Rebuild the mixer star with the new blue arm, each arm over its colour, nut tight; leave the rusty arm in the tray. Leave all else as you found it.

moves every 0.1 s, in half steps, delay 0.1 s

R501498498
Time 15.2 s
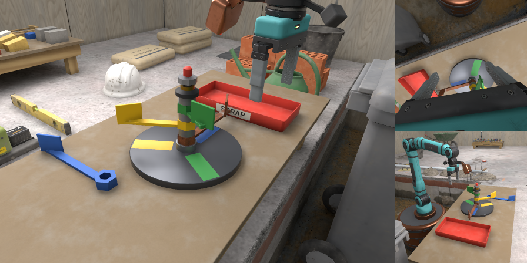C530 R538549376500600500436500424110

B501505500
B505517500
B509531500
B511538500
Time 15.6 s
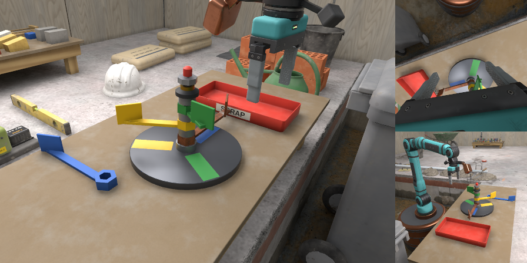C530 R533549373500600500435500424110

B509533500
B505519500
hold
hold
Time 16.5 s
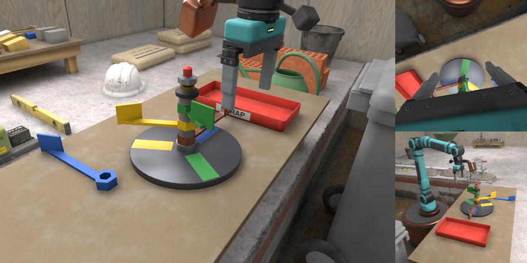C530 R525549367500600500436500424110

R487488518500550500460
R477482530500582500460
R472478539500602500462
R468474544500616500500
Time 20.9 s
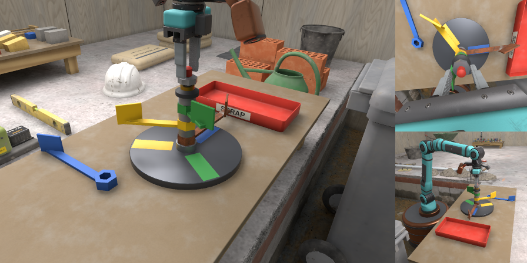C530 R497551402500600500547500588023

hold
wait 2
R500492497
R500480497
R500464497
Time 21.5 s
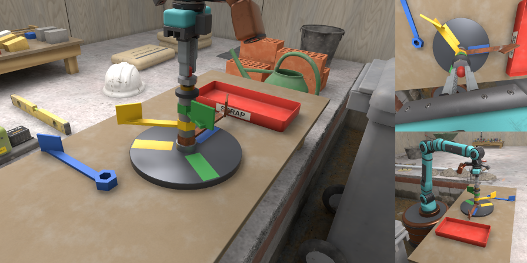C530 R497551402500600500547500588018

R501446496
R515442497
R538464501
R569496506
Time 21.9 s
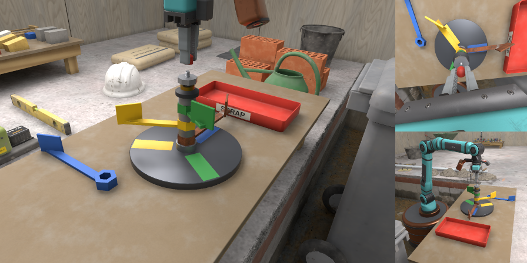C530 R499543402500600500547500588018

R593538505
R606576509
R610600507
R606610509
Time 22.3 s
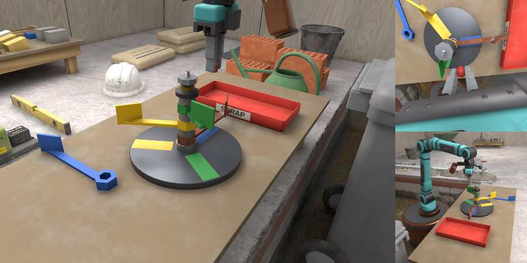C530 R516553404499600500547500588018

R603614506
R597616507
R595618505
R591618504
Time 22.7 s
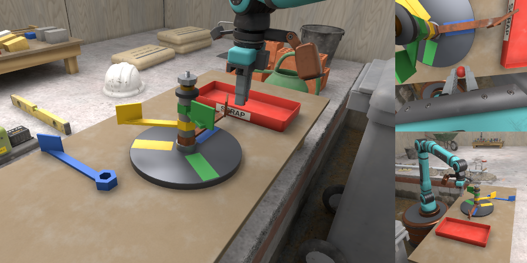C530 R533574405499600500547500588018

R587618503
R573606504
R553586503
R531556500
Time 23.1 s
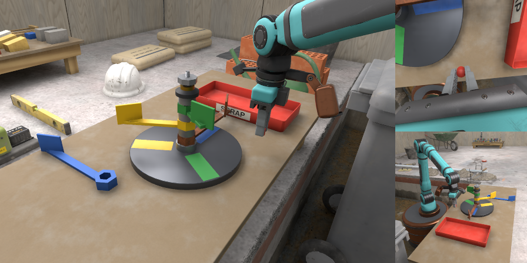C530 R546593406500600500547500588018

R515528497
hold
R501498498
hold
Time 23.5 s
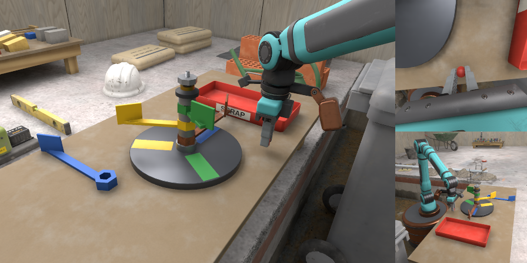C530 R548597406500600500547500588018

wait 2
R500512497
R498526499
R498532499
R500526500
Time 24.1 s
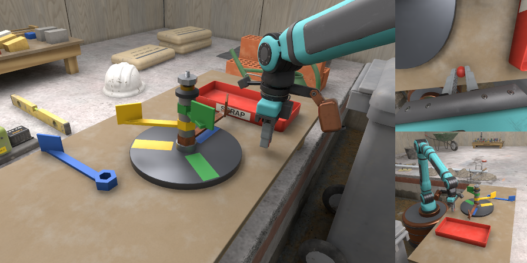C530 R548600406500600500547500588018

hold
hold
R500498497
R500498497
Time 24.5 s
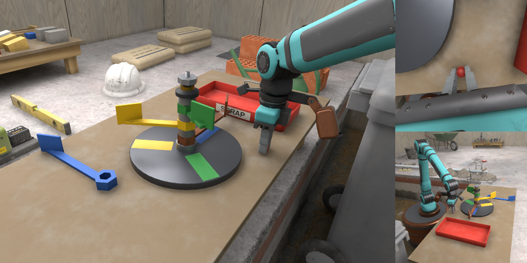C530 R548602407500600500547500588018

hold
R500498497500500500537
hold
hold
hold
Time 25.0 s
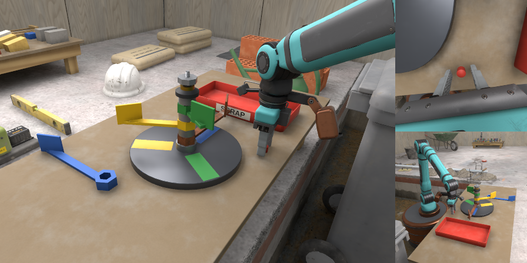C530 R548603407500600500547500588054

R501492498
R501470498
R497440497
R484404497500498500500
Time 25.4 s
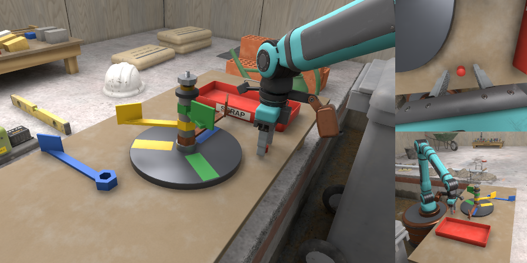C530 R548599407500600500547500588055

R467380496500494500500
R444368494500490500500
R428368491500488500500
R413372488500486500500
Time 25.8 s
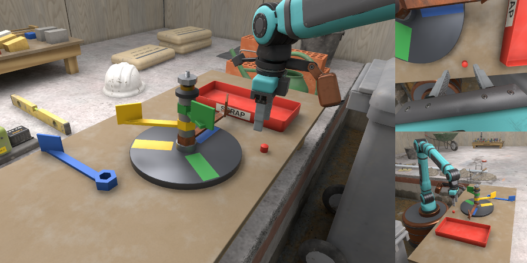C530 R542581406500600500544500590055

R404378489500484500500
R397384488500484500500
R391390489499482502500
R383400487500482503500
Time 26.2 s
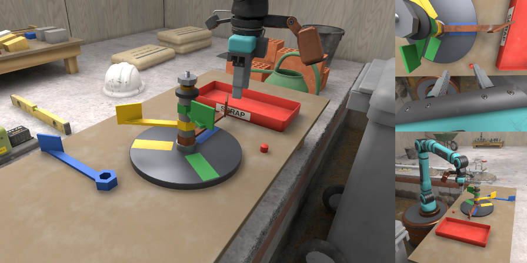C530 R526560405501600500535500594055

R377412487500480503500
R378442485502480501500
R387476488500482500500
R421520491500488500500
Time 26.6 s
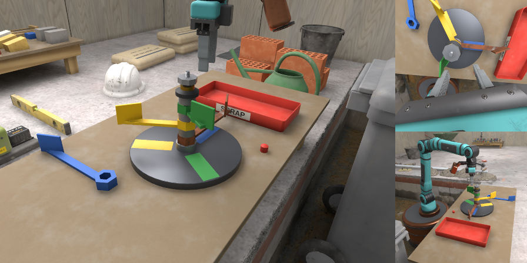C530 R503546402501600500523500597055

R456550494
R485556495
R497544497500498503500
R501524498
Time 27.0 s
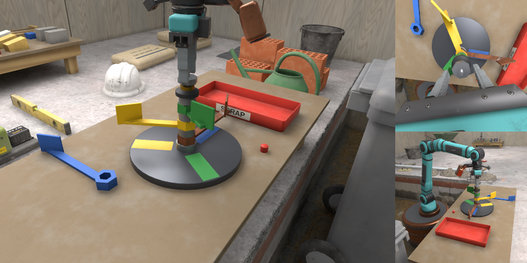C530 R497554402501600500521500598055

R501510498
R501500498500500500500
hold
hold
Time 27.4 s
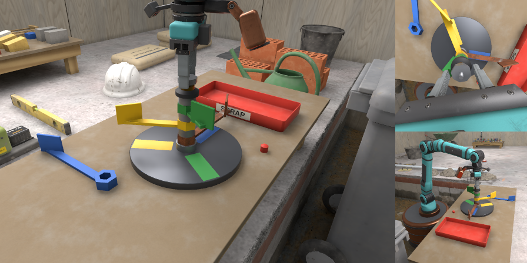C530 R497556402500600500520500598055

R500496497500500500460
R500496497500500500460
R500496497500500500460
R500498497500500500490
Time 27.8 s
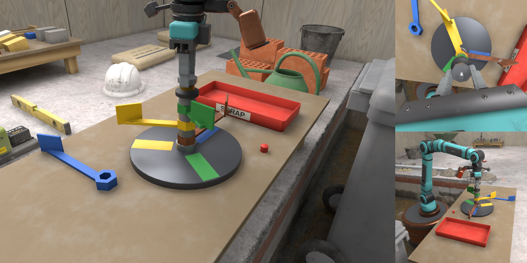C530 R497556402500600500520500598040

R500498497500492500490
R500498497500454500490
R501498498500412500500
R501498498500378500500
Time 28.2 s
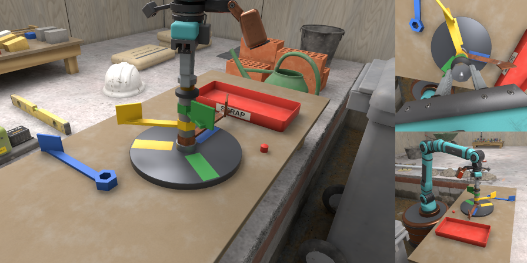C530 R497556402500600500498500600040

R501498498500366500500
R501498498500364500500
R501498498500364500500
R501498498500364500500
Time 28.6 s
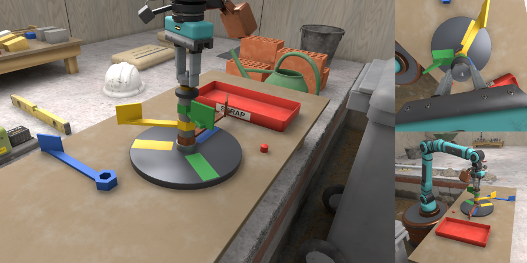C530 R497556402500600500427500568040

R501498498500364500500
R498498499500364500500
R498498499500364500500
R498498499500364500500
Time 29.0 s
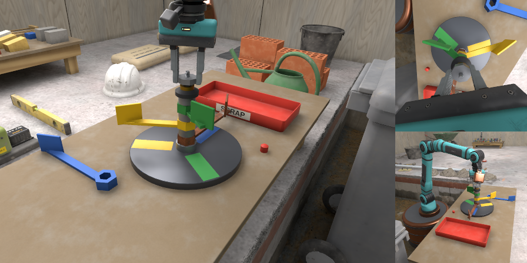C530 R497556402500600500400500494040

R500498500498364499500
R500498500498364499500
R500498500498364499500
R498498499500364500500
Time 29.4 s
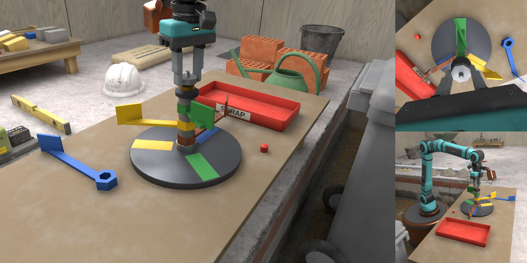C530 R498556402500600500436500423040

R498498499500364500500
R498498499500364500500
R498498499500364500500
R498498499500364500500
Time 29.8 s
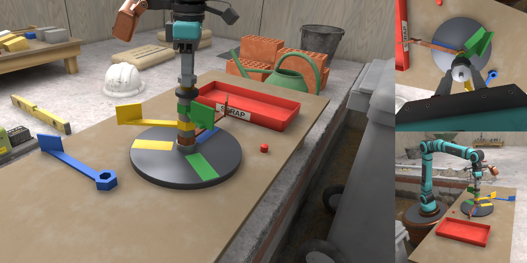C530 R498556402500600500512500401040

R498498499500364500500
R498498499498364499500
R498498499498364499500
R500498497498364499500
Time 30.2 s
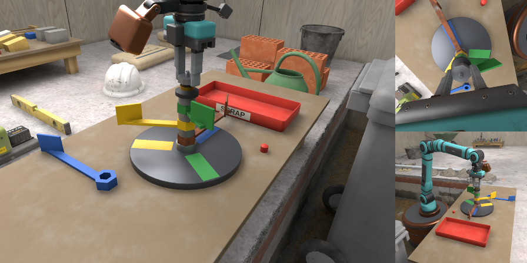C530 R497556402500600500580500441040

R500498497498364499500
R500498497498364499500
R500498497498364499500
R500498497498392499500
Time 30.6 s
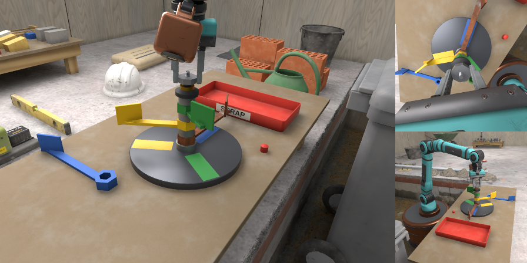C530 R497556402499600500598500518040

R500498497500436500500
hold
R500498497500494500500
hold
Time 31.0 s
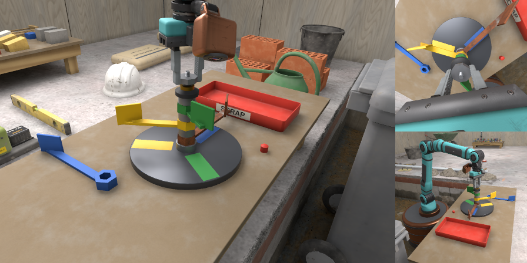C530 R497556402499600500590500544040

hold
R500498497500500500516
hold
hold
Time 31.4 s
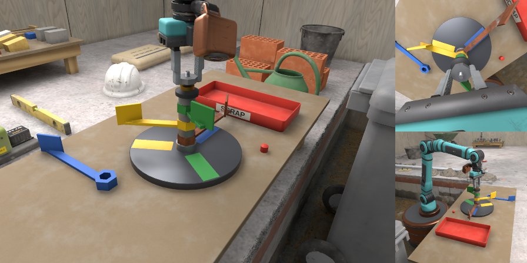C530 R497556402500600500590500545056

hold
hold
R501496498500528500500
R501496498500572500500
R501496498500610500500
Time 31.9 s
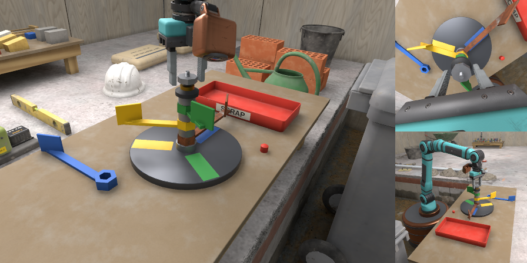C530 R497556402500600500591500542056

R500498497500630500500
R500498497500634500500
R500498497500634500500
R501498498500634500500
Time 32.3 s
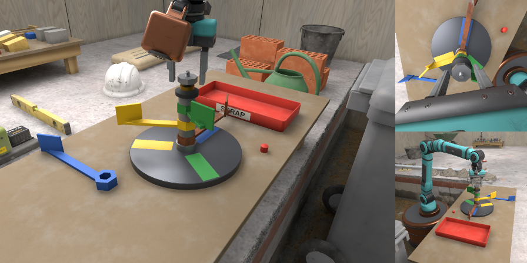C530 R497556402500600500593500464056

R501496498500634500500
R501496498500636500500
R503496497502634501500
R501498496503634500500
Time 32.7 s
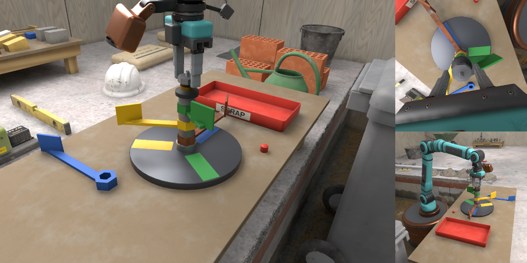C530 R497556402500600499548499412056

R501498496503634500500
R500498497500634500500
R501498498500634500500
R501496498500634500500
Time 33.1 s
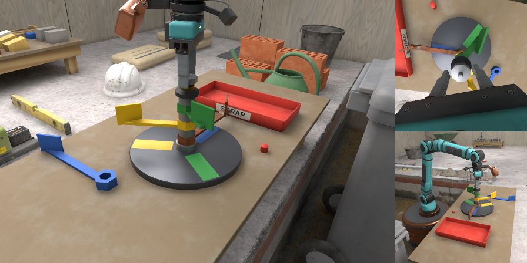C530 R497556402500600499460500408056

R500496497503634500500
R500496497503634500500
R500498497501634498500
R501498498500636500500
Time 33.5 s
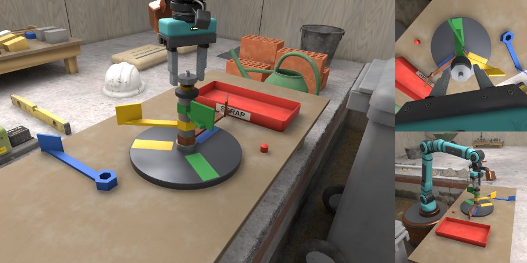C530 R497556402500600500406500465056

R501498498500636500500
R501498498501634498500
R500496497501634498500
R498498499501634498500
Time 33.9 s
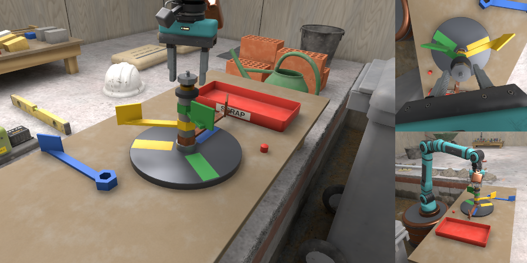C530 R497556402500600500406500534056

R500498497500634500500
R501498498500634500500
R501498498500634500500
R501496498500634500500
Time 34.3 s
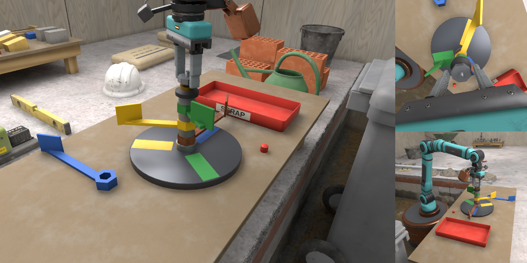C530 R497556402500600500469500595056

R500496497500618500500
R500496497500576500500
R500498497498536499500
hold
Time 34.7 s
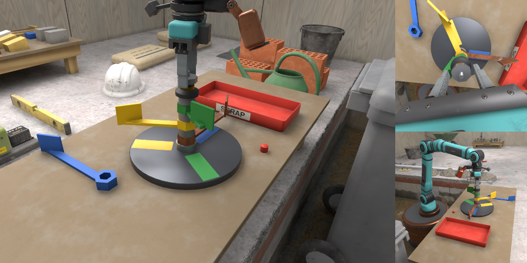C530 R497556402500600501530500595056

R501498498
hold
R501496498502498501460
R501498498502498501460
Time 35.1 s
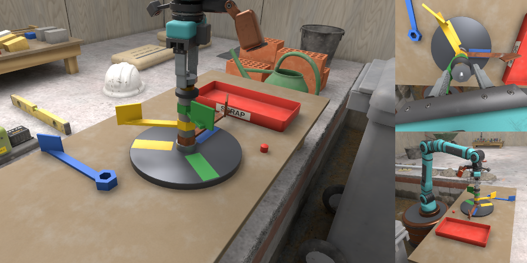C530 R497556402500600500532500595054

R500498497500500500460
R501498498500500500490
R500498497500484500490
R501498498500442500490
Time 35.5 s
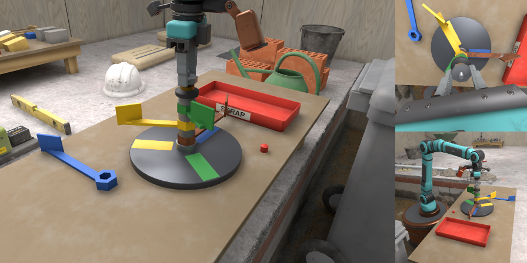C530 R497556402500600500530500595040

R501498498500400500500
R501496498500374500500
R501496498500368500500
R501496498500366500500
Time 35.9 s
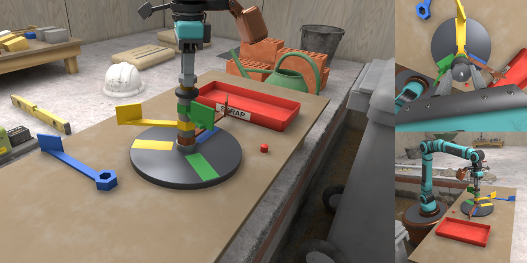C530 R497556402500600500466500594040

R501496498500366500500
R501496498500364500500
R501496498500366500500
R500496500498366499500
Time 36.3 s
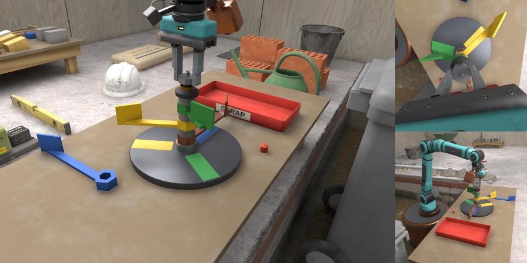C530 R497556402500600500409500541040

R500496500498366499500
R500496500498364499500
R500496500500364500500
R500496500500366500500
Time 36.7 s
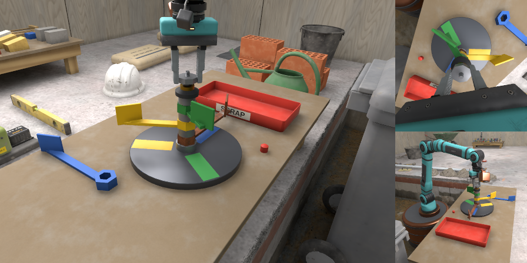C530 R497556402500600500404500472040

R500496500500366500500
R498496499500366500500
R498496499500366500500
R498496499500366500500
